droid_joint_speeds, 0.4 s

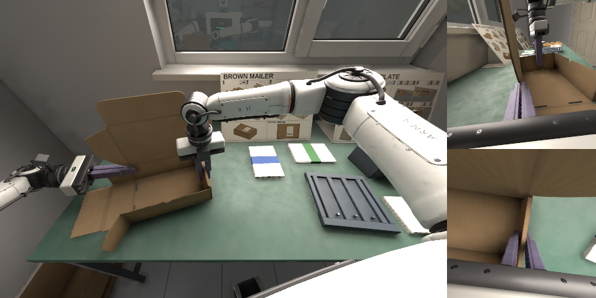R joints 95 18 -101 89 -86 79 -112, 473 -45 771, 1 2 -100, 3 -100 -2, 14. L joints 66 42 -89 43 -10 84 -112, 555 193 790, 2 -98 -18, -100 -3 2, 3. Torso joints 233. Base. Head -16 44. Camera 148 -23 1206, 69 -20 -69, -27 -96 0

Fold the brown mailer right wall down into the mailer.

[0.00, 0.00, 0.00, 0.00, 0.00, 0.00, 0.00, 0.99, 0.00, 0.00, 0.00, 0.00, 0.00, 0.00, 0.00, 1.00, 0.000, 0.000, 0.000, 0.000, 0.00, 0.00]
